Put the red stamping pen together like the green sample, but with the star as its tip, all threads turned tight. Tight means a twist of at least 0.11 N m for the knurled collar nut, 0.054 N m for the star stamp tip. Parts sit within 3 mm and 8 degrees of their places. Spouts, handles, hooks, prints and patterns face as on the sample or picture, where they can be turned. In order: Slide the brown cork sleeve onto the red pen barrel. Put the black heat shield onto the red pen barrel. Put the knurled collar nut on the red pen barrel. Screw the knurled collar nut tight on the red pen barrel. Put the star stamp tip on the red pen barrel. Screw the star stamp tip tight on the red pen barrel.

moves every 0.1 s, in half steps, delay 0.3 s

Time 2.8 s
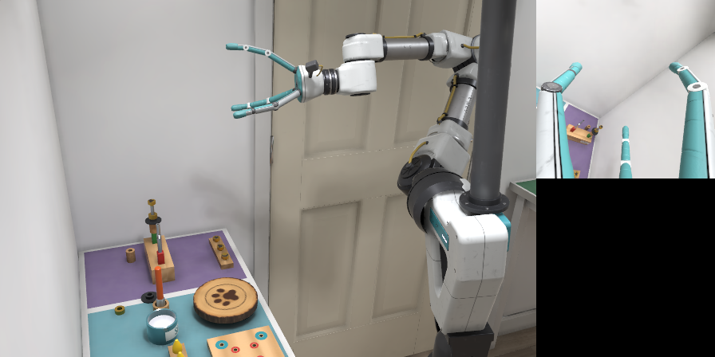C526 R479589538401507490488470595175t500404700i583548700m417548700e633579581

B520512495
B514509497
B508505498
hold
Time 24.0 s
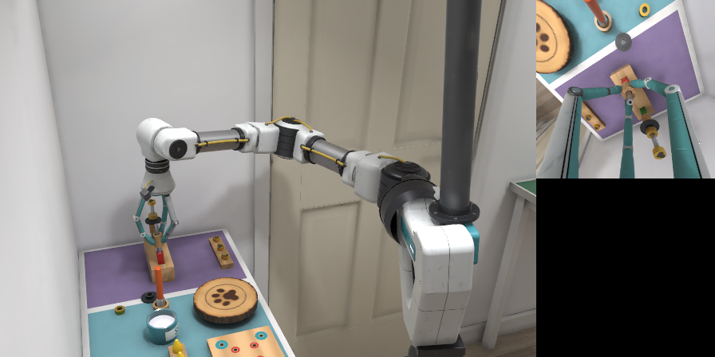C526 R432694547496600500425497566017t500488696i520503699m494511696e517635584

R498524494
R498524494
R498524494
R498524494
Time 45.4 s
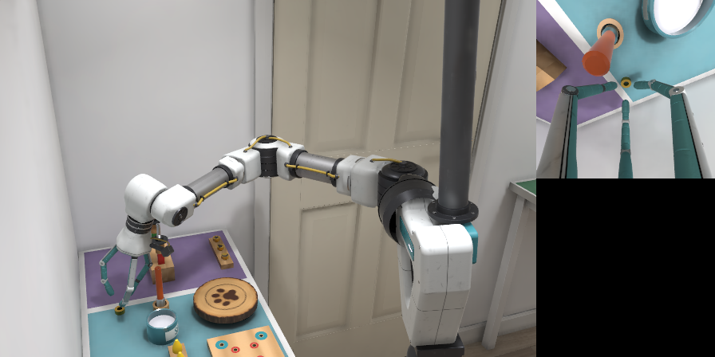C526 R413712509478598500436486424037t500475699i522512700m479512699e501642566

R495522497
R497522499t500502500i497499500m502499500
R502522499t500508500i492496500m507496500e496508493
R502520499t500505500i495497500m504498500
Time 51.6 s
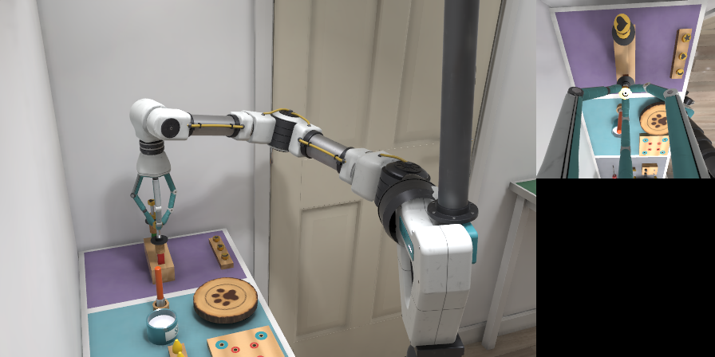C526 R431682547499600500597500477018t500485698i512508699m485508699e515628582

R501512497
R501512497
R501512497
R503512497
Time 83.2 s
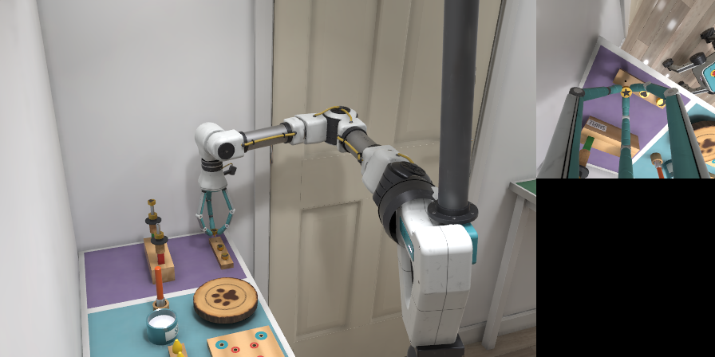C526 R462705582500600500533500405016t500486699i513508699m488507699e551629601

R431406415
R431408415
R431412415e418450440
R431420415e423452436
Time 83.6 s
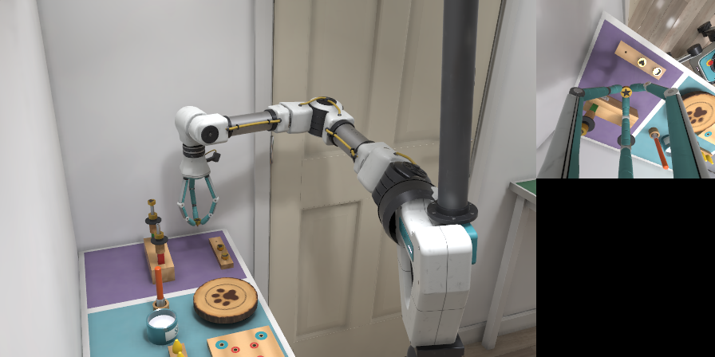C526 R450690569500600500532500405016t500486699i513508699m488507699e537620594

R436436418e425462436
R441456426e437470440
R455476443e451482453
R468488460501502502500e464494467
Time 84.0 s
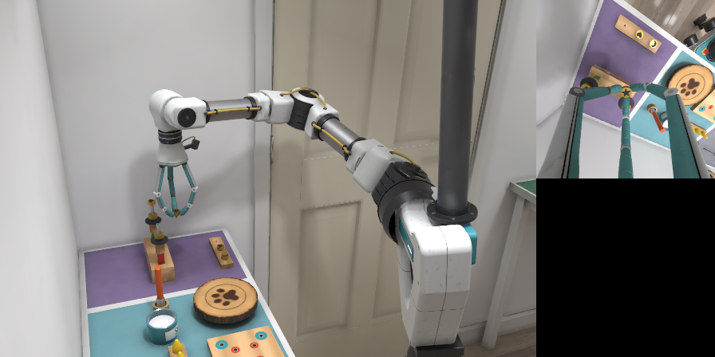C526 R438676556501600500532500405016t500486699i513508699m488507699e523612584

R484494476e479498481
Re492506494
hold
hold
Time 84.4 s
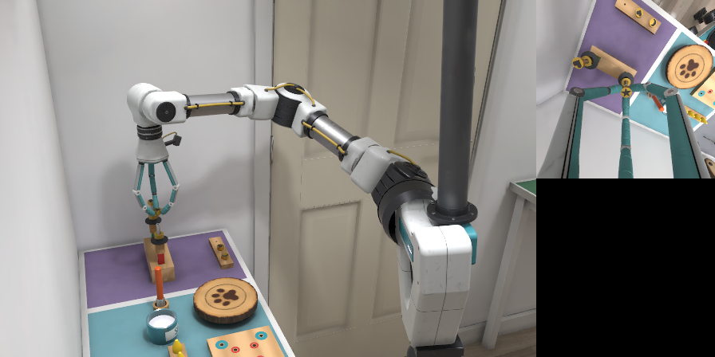C526 R430672546501600500531500405016t500486699i513508699m488507699e516609577

hold
hold
hold
hold
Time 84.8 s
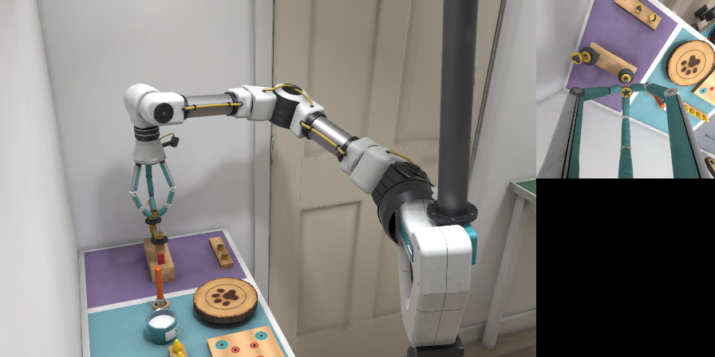C526 R429672546500600500531500405016t500486699i513508699m488507699e516610577

hold
R504498499
R506502500
R507506502
R507508502
R508508504500502500500
R508508504
R508510504
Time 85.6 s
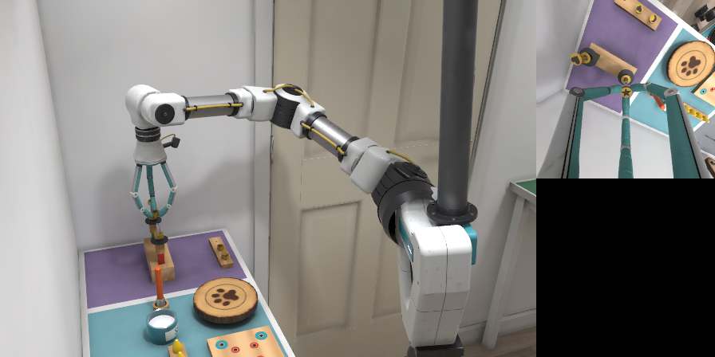C526 R430673546500600500531500405016t500486699i513508699m488507699e516610578

R506512500
R504512499
R503512497
R503510497
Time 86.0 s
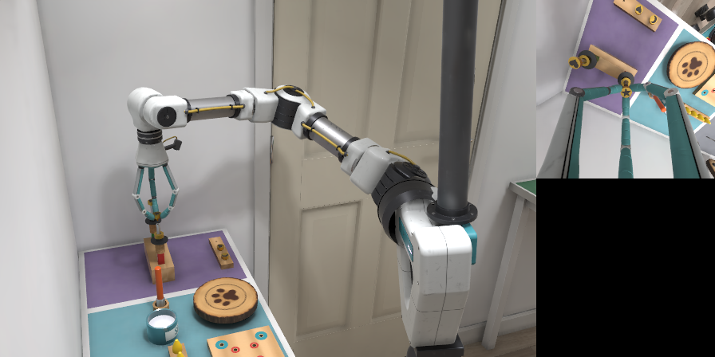C526 R431675547500600500530500405016t500486699i513508699m488507699e517611579

R503510497
R501508497
hold
hold
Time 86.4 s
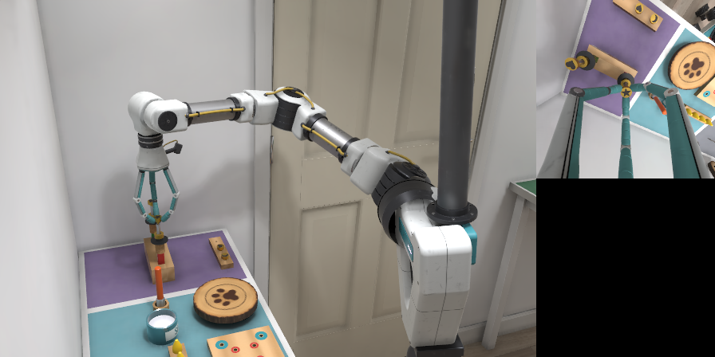C526 R431677547500600500530500405016t500486699i513508699m488507699e517612580

hold
R503498497500542500500t500514495i479489491m519488491e499496498
R504496499500586500500m520487491
R504496499500620500500i478489491e501488497
R504496499500630500500
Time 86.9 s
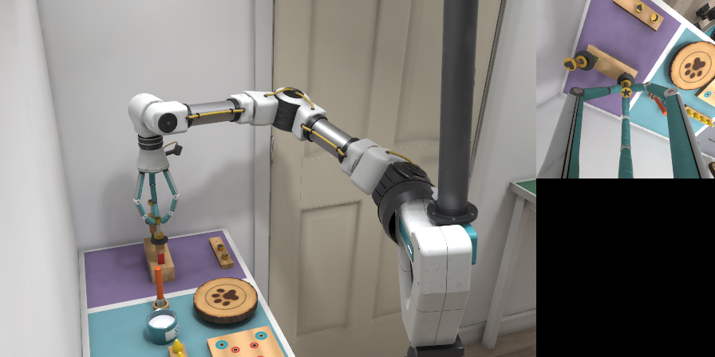C526 R431678547500600500530500404016t500486699i513508699m488507699e517612579

R504496499500632500500e501484496
R504498499500632500500
R501496497500632500500
R503498497500632500500e498488494
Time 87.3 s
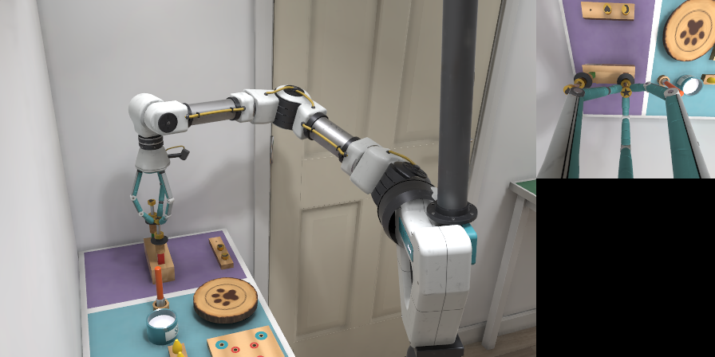C526 R431678547500600500465500406016t500486699i513508699m488507699e518610579

R503496497500634500500
R504496499500634500500
R504496499500634500500e499492496
R504496499500632500500
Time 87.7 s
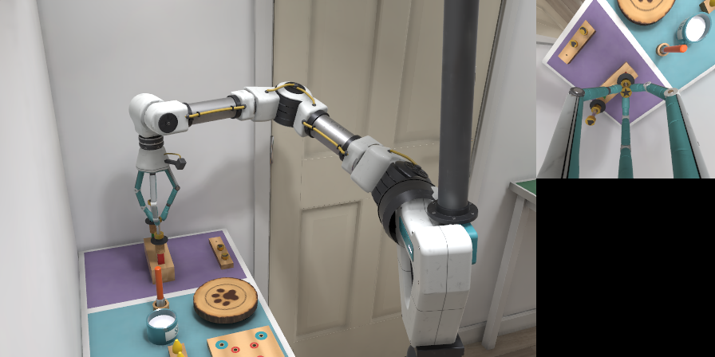C526 R431678547500600500410500457016t500486699i513508699m488507699e518608579

R503496497500632500500e500486494
R503498497500632500500
R503496497500632500500e499480490
R503496497500632500500
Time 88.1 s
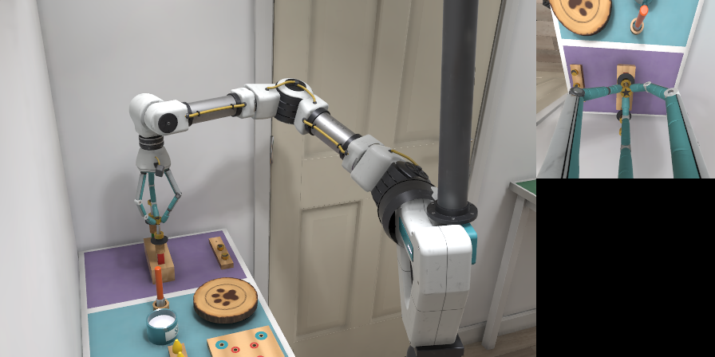C526 R431678547500600500405500532016t500486699i513508699m488507699e519606578

R503496497500634500500
R503496497500628500500e499486492
R503498497500604500500
R503496497500576500500
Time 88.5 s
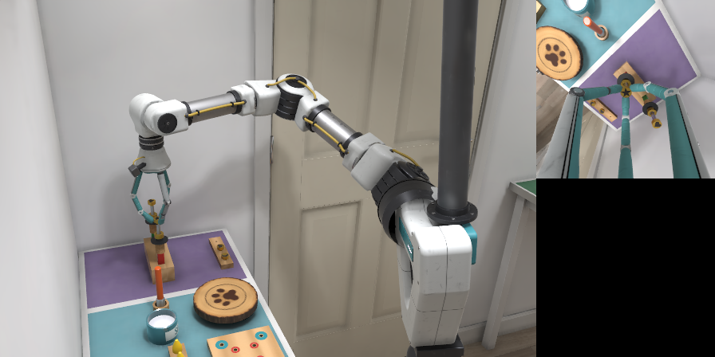C526 R431678547500600500454500589016t500486699i513508699m488507699e519602577

R501496497500556500500
R501496497500548500500
R501498497500544500500
R503498497500548500500
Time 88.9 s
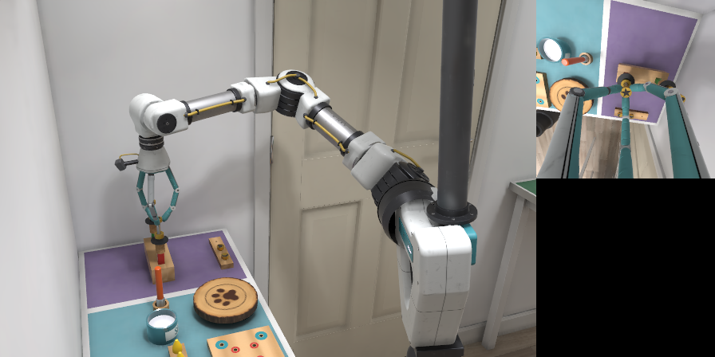C526 R431678547500600500511500599016t500486699i513508699m488507699e519600576

R503496497500572500500e497486490
R503496497500594500500t500511497i484491494m516491494
R501496497502580499500t500504499i495497498m505497498
R502498499503542501500t500499500i501500500m499500500
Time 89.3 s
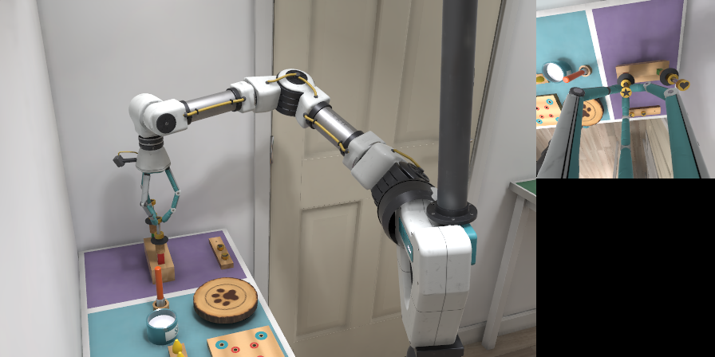C526 R431678547500600500538500593016t500486699i513508699m488507699e519599575

R499498498501478502500t500499500i501501500m499500500
R501498497500422500500t500498500i501501500m498501500
R501498497500384500500t500498500i501501500m498501500e494520506
R504498499500370500500t500497500i503502500m497502500
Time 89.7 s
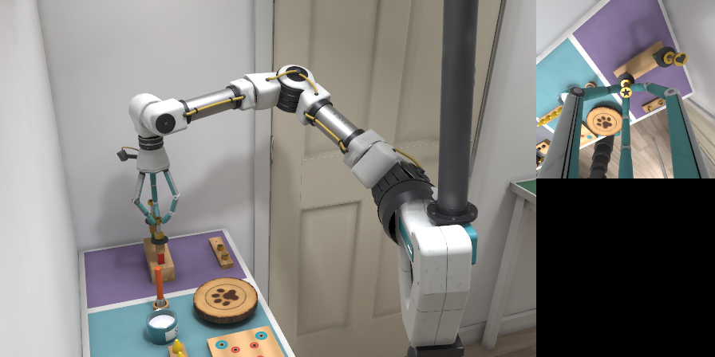C526 R431678547500600500570500571019t500485699i515508699m487508700e519597574

R504496499500366500500
R504496499500366500500t500498500m498501500e497524509
R502498499500366500500t500498500
R501496497500366500500
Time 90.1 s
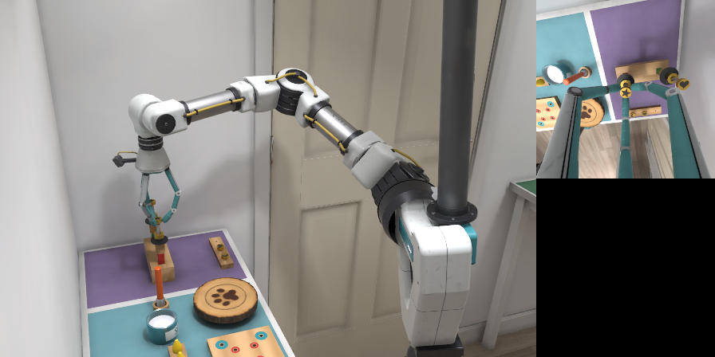C526 R431678547500600500514500599025t500482699i517510699m484509700e519601576

R503498497500366500500e496524508
R504496499500366500500
R503498497500366500500e499514504
R503498497500366500500
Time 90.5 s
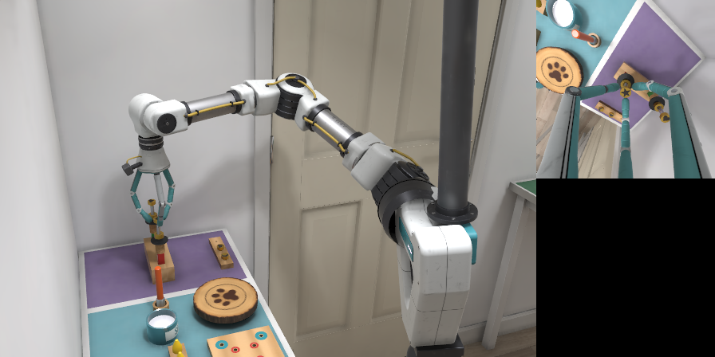C526 R431678547500600500441500581028t500480699i518511699m483510700e519604577

R502496499500364500500
R502498499500364500500e492518502
R502498499500366500500
R501496497500366500500
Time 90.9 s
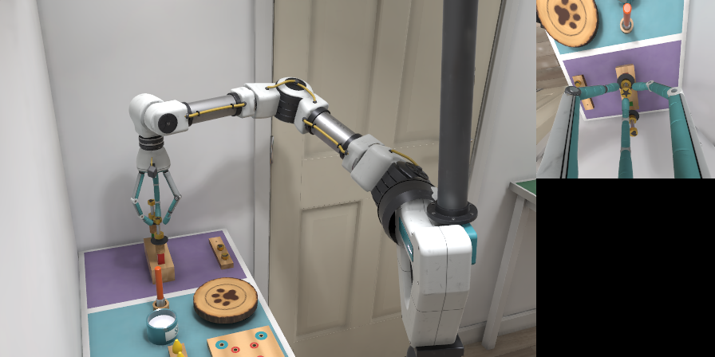C526 R431678547500600500401500516028t500480699i518511699m483510700e518607578

R503496497500366500500e497518503
R502498499500366500500
R501498497500366500500e496514501
R501496497501366502500
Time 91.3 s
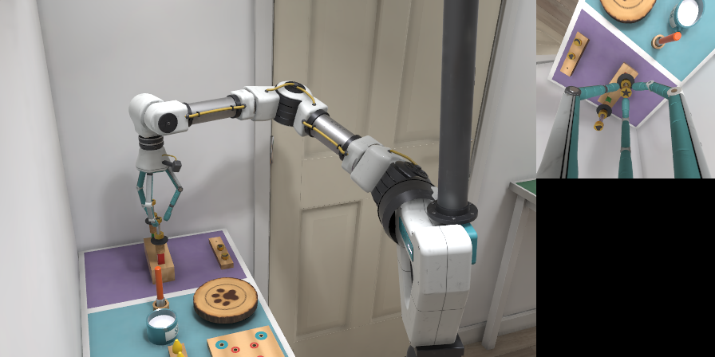C526 R431678547500600500419500441028t500480699i518511699m483510700e518609579

R501496497501366502500e496510501
R503498497500366500500
R501498497500366500500
R501498497500364500500e496516501
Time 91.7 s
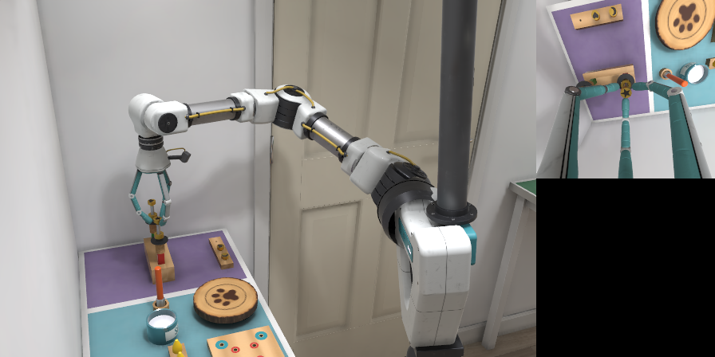C526 R431678547500600500484500401028t500480699i518511699m483510700e518612580

R501496497501364502500
R503496497501366502500e501508502
R503498497500366500500
R501498497500366500500t500502500i498499500m503498500
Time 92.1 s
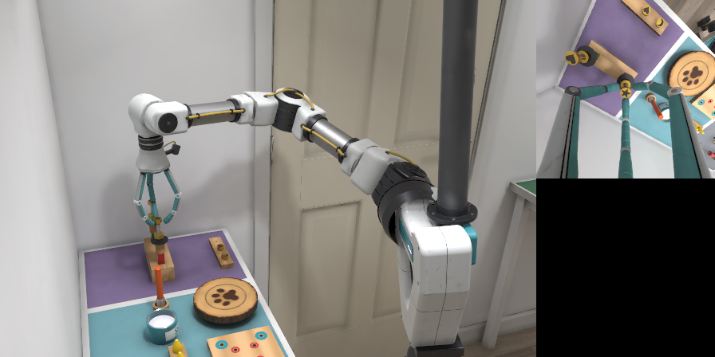C526 R431678547500600500558499419028t500480699i518511699m483510700e517614580

R503496497500366500500t500504500i496497500m505497500e495510497
R503496497501372502500t500504500
R505496496501408502500t500504500i496497500m505497500
Rt500504500i499500500m505497500
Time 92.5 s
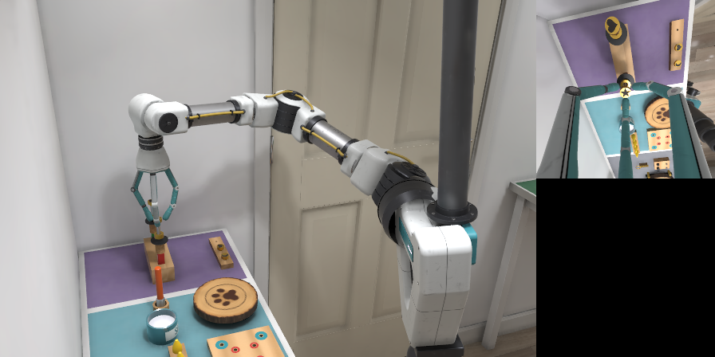C526 R431678547500600500599500483026t500481699i517510699m484509700e517615580

Rt500502499i496498498m505498498
R501498497t500508497i488493496m512494495
Rt500511496i485490494m516492493
R501496497500500500500m515493494
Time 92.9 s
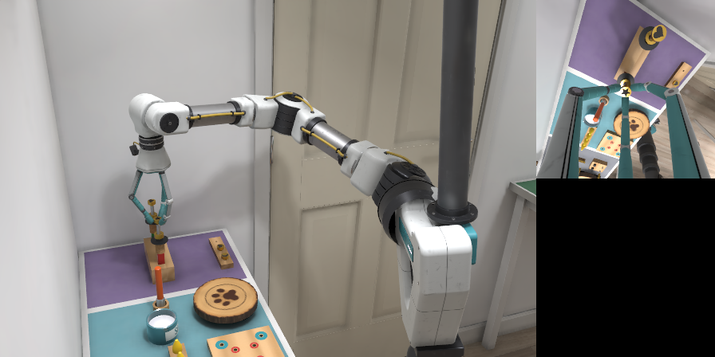C526 R431678547500600500595500532019t500484700i515509700m487507701e517616580

hold
hold
R501496497500546500500t500511496i485491494m516492493
R503496497500592500500e499494498
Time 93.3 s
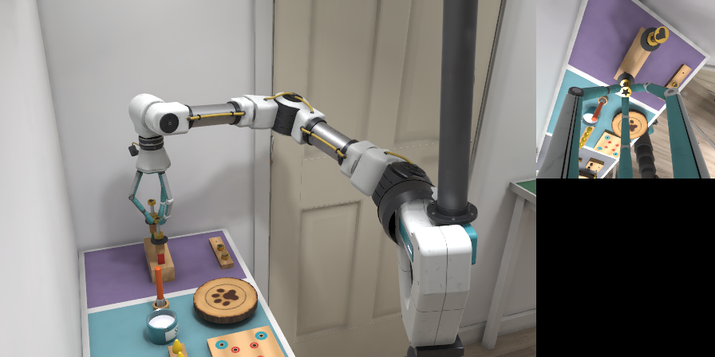C526 R431678547500600500595500532016t500485699i513508699m488506699e517616580

R501496497500628500500i484490494
R501496497500640500500t500511496m516491493
R501498497500644500500t500513495i481489492m518489492e498490494
R502498499500644500500t500515495i479488491m520489491
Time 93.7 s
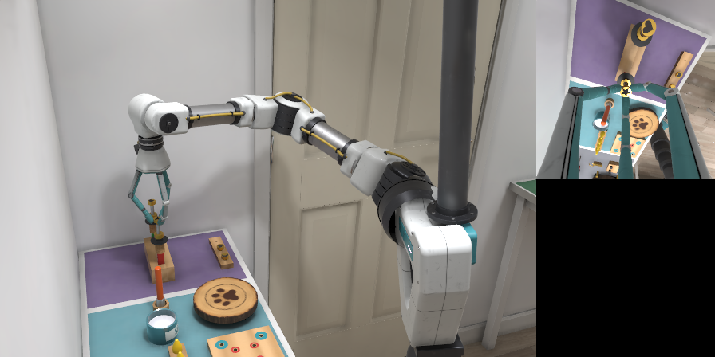C526 R431678547500600500600500493016t500485698i514508699m489507699e517615580

R502496499500644500500e499488496
R502496499500644500500
R502496499500644500500e496490495
R501496497500644500500
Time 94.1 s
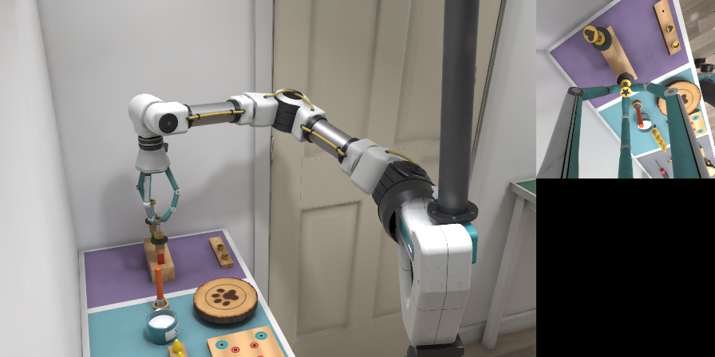C526 R431678547500600500562500421016t500485698i513508699m489507699e517613580

R503496497500644500500e501486496
R504496499500644500500
R504496499500644500500e501486496
R502496499500642500500
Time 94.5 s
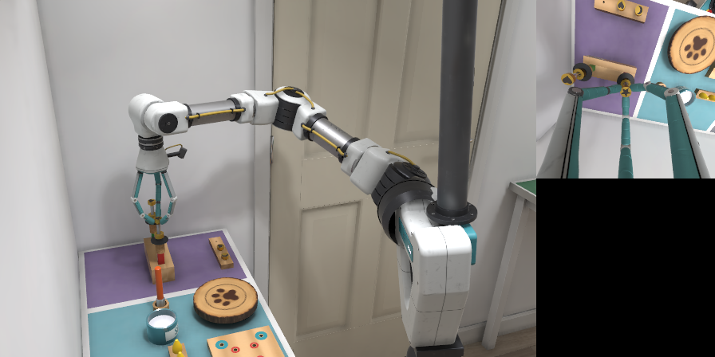C526 R431678547500600500483500401016t500485698i514508699m489507699e518611579

R502496499500642500500e500484494
R504496499500644500500
R504496499500644500500
R504496499500644500500e500486494
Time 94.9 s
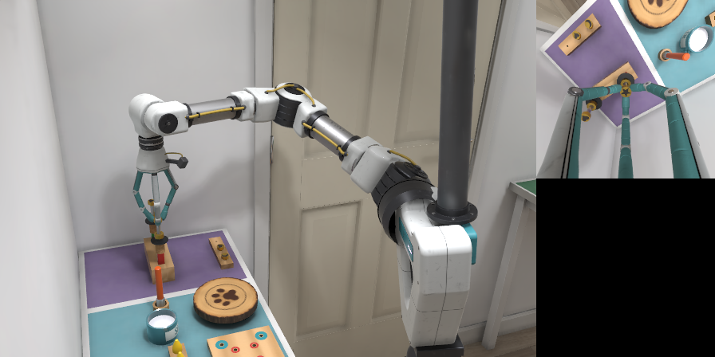C526 R431678547500600500416500446016t500485698i514508699m489507699e518609579

R504496499500644500500
R504496499500638500500
R505496496500612500500
R503496497500584500500e499494496
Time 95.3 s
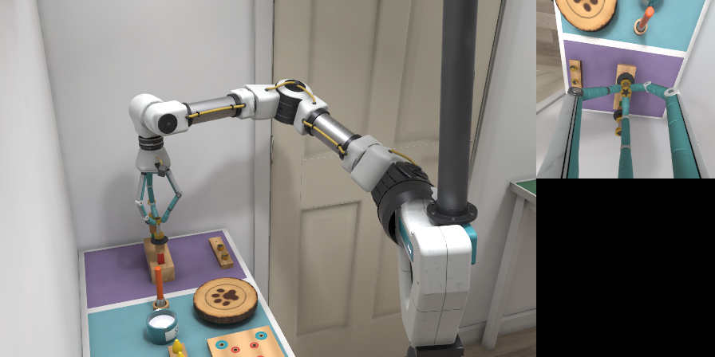C526 R431678547500600500403500526016t500485698i514507699m489507699e519606578

R503496497500560500500
R503496497500552500500
R503496497500548500500
R503496497500552500500t500514495i479489491m519488491e501492496
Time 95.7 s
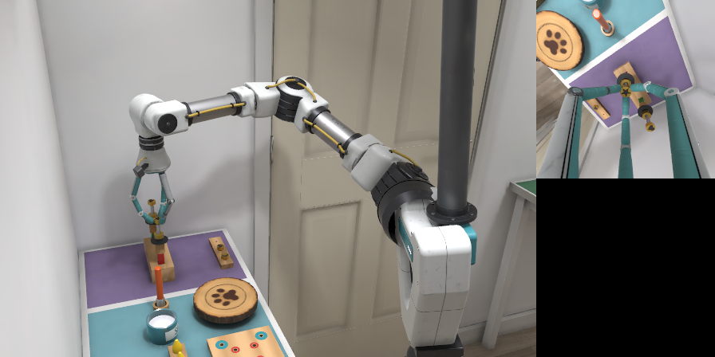C526 R431678547500600500433500574016t500485698i514507699m489507699e519604578

R503496497500578500500
R503496497500608500500
R503496497500630500500e499482490
R503496497500640500500
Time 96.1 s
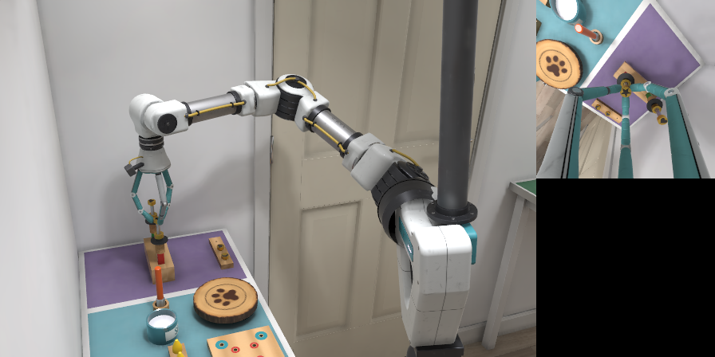C526 R431678547500600500460500592016t500485698i513508699m489506699e519603577

R503496497500642500500
R501496497500636500500t500510497i485491494m515491494e498482488
R501496497500600500500t500504499i495497498m505497498
R499496498500550500500t500499500i501500500m499500500
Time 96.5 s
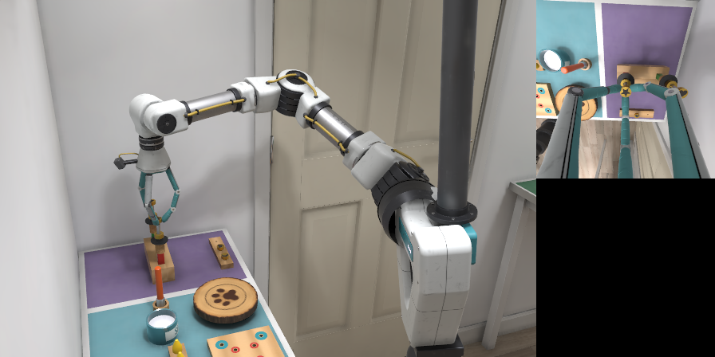C526 R431678547500600500535500594016t500485698i513508699m489506699e519600576

R501496497500480500500t500499500i501501500m499501500
R501496497500422500500t500498500i501501500m499501500
R503498497501384502500t500498500i502501500m498501500e494520508
R504498499501370502500
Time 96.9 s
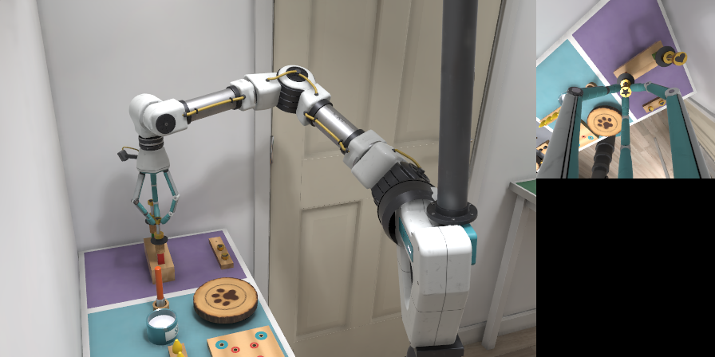C526 R431678547500600500568500573020t500483699i515509699m487507699e519598574

R503496497501366502500
R503498497500366500500m497502500
R501498497502366499500t500499500i501501500e495522506
R502498499500366500500t500498501
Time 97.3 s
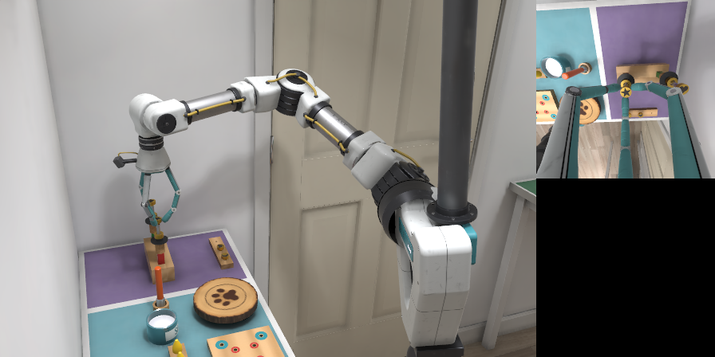C526 R431678547500600500505500600024t500481699i517510699m485508700e519601576

R502496499500366500500m499501500
R504496499500366500500i501500500e495520506
R503498497500366500500
R503496497500366500500e497514503
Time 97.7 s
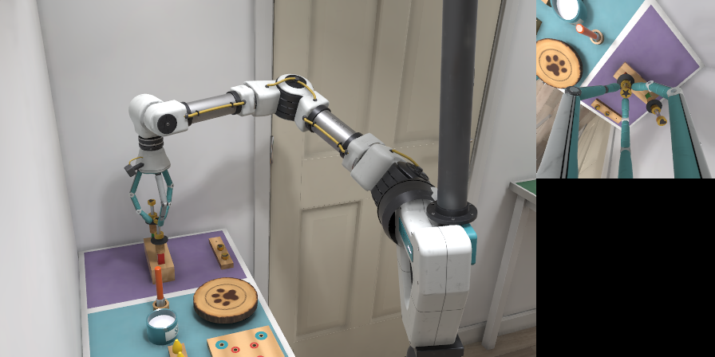C526 R431678547500600500433500574028t500480699i517510699m482510700e519605578

R503496497500366500500
R502498499500366500500e497516503
R502498499500364500500
R502498499501364502500e495516504
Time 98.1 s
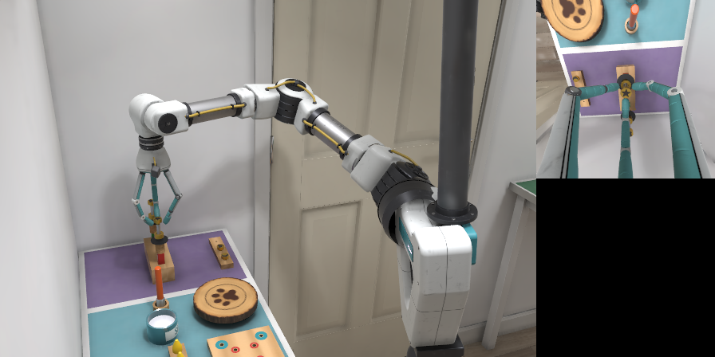C526 R431678547500600500400500506028t500479700i518510699m482510700e518607578

R501496497501366502500
R501496497500366500500
R501496497500366500500e494514500
R501498497500366500500
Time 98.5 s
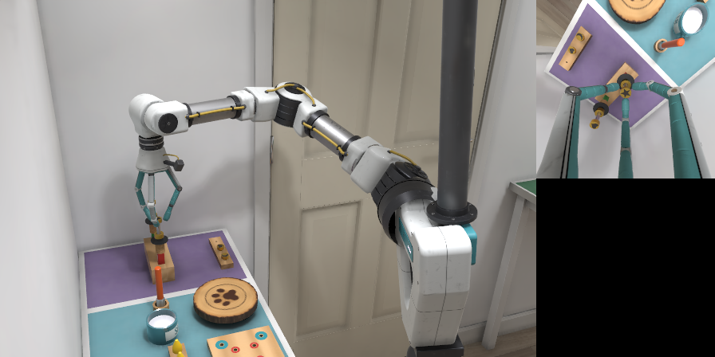C526 R431678547500600500425500434028t500479700i518510699m482510700e518609579

R501498497501366502500
R503496497501366502500e496510501
R503498497500366500500
R501496497502366499500
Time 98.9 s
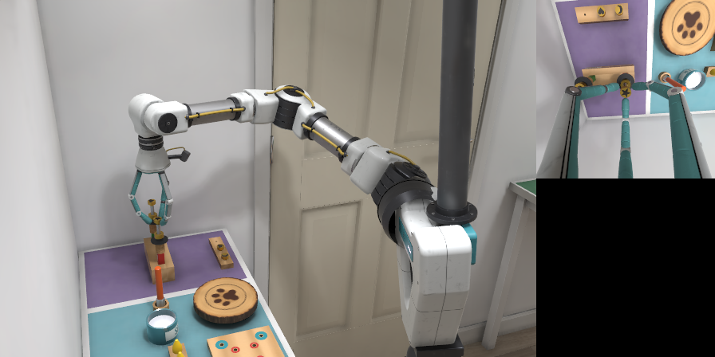C526 R431678547500600499493499400028t500479700i518510699m482510700e518612580

R501498497500364500500e494516500
R501498497501364502500
R504498499500366500500e498512501
R503496497501366502500t500503500i498499500m503499500
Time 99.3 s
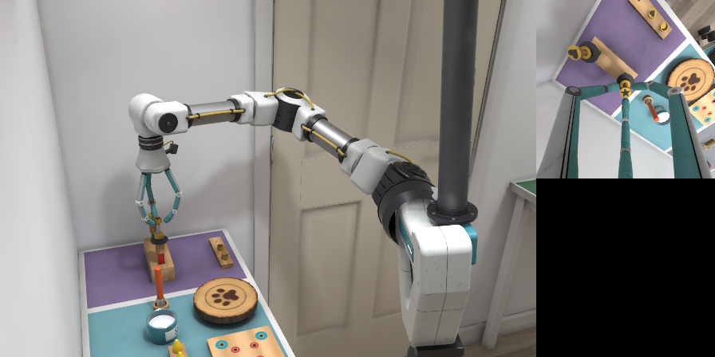C526 R431678547500600500566500424028t500479700i518510699m482510700e517614580

R503496497500366500500t500505500i496498500m505498500e496508501
R505498494500372500500t500505500
R505496496500408500500t500505500i496498500m504497500
Rt500501500i496498500m505497500
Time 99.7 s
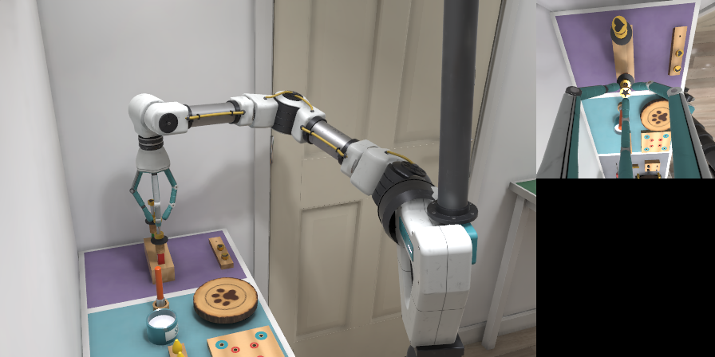C526 R431678547500600500600500493024t500482700i516509699m484509700e517615580

Rt500502500i499499500m502499500
Rt500508497i492495497m509496496
R502498499t500515495i485490494m516492493
Rt500518493i480487491m521489490
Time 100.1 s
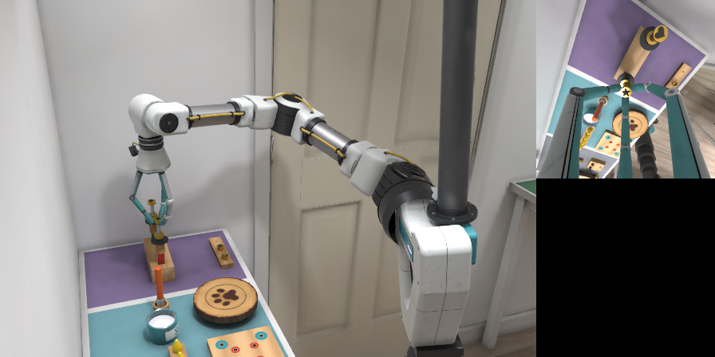C526 R431678547500600500595500532019t500484700i514509700m487507700e517616580

R501496497500524500500
R501496497500568500500i480487491e497494499
R499496498500610500500t500515495
R499496498500634500500e499490496
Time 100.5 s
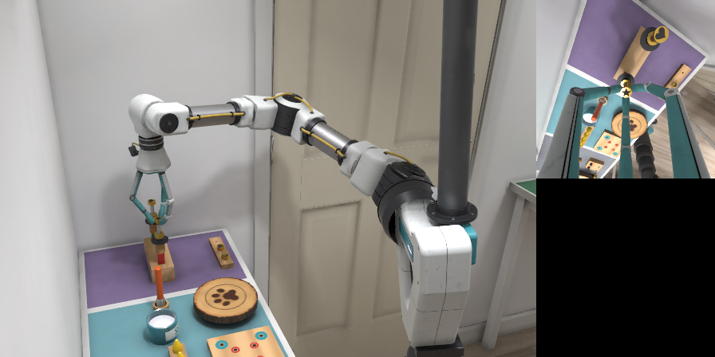C526 R431678547500600500595500530016t500487699i513508699m489507699e517616580

R501496497500642500500
R501496497500644500500e501488496
R501496497502644499500
R501496497502644499500
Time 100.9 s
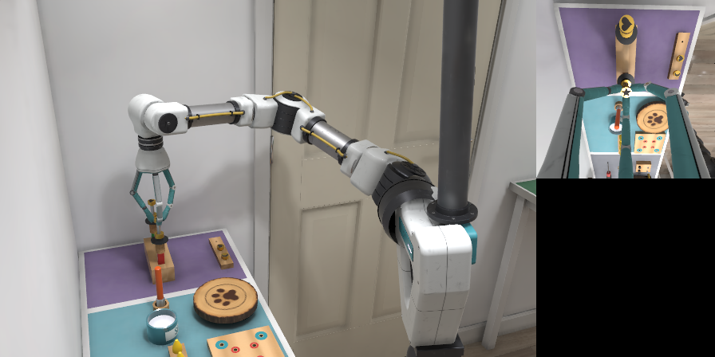C526 R431678547500600499593499462016t500486699i514508699m489508699e517615580

R501496497502644499500e498488494
R504496499500644500500
R504496499500642500500
R502498499500642500500e501492497
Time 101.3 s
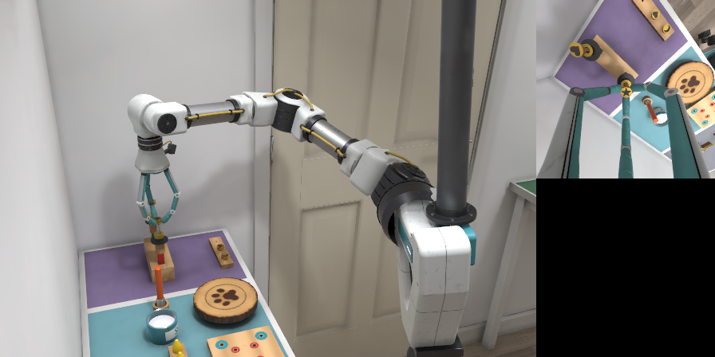C526 R431678547500600500534500406016t500486699i514508699m489508699e517613579

R502498499500644500500
R502496499500644500500e501486496
R504496499500644500500
R504496499500644500500
